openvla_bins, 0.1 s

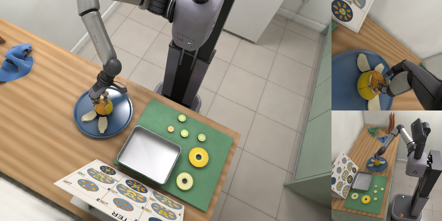R -281 -42 1001, -2 38 92, -86 46 -21, 8, tips 13 25 104, 13 55 105, 5 36 62, -8 34 55. Base. Camera 1016, 10 -42 -90

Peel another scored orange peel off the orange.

128 130 131 128 128 128 7 128 131 127 129 124 127 128 128 126 128 128 126 128 128 128
